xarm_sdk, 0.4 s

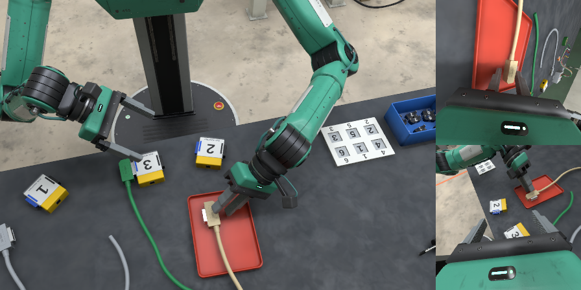R 526 -56 149, 22 78 -59, 96 -28 0, 103. L 673 99 34, 25 -66 -71, 3 -73 69, 31. Camera 1010 32 846, -53 8 -85, 15 99 0
right.set_servo_cartesian([525.5, -56.0, 148.9, -179.5, -54.1, 73.5])
right.set_gripper_position(799)
left.set_servo_cartesian([672.9, 99.3, 33.8, 136.0, -9.2, 11.4])
left.set_gripper_position(240)

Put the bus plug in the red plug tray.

right.set_servo_cartesian([525.4, -56.0, 149.1, -179.7, -54.1, 73.6])
left.set_servo_cartesian([667.6, 128.8, 67.8, 134.4, -9.1, 11.7])
